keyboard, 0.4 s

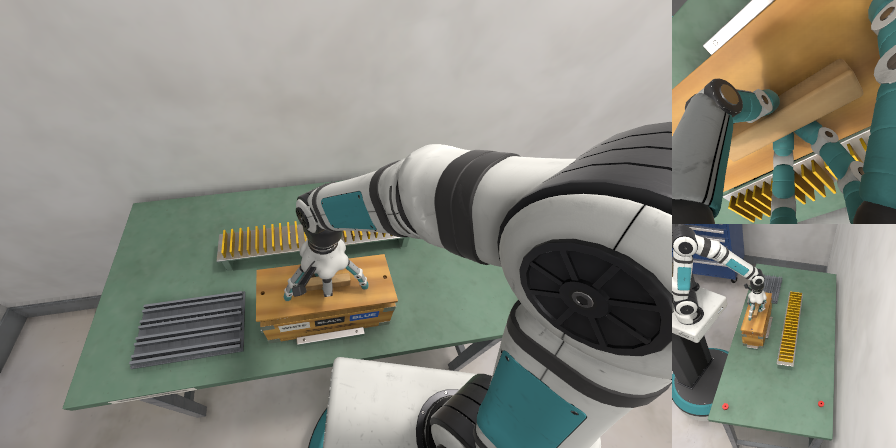R -25 641 336, 0 100 -1, -16 1 99, 18, tips 0 -20 146, 89 -29 145, 9 13 145, -10 12 146, -89 -29 145. Base. Camera 826, 0 79 62, 100 0 0

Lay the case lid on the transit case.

> d1 f11 w1 l1 x15 middle 1 0 1 ring -1 1 1
